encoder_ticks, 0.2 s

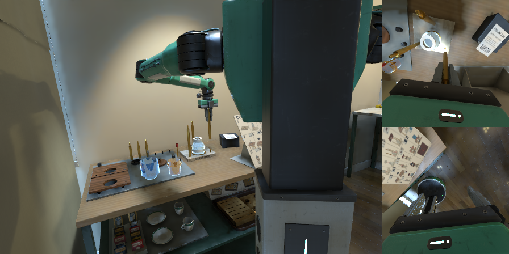R joints 123 69 -107 116 -74 98 -134, 480 -369 471, 0 0 -100, 0 -100 0, 110. L joints 87 46 -101 96 87 -77 82, 608 257 233, 0 0 -100, 51 -86 0, 15. Torso joints 745. Base. Camera -578 164 461, 96 17 -22, 16 -98 -7
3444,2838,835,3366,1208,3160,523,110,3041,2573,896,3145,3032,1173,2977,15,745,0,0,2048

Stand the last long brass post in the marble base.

3442,2839,834,3368,1207,3158,523,110,3021,2567,878,3138,3012,1204,2983,0,747,0,0,2048
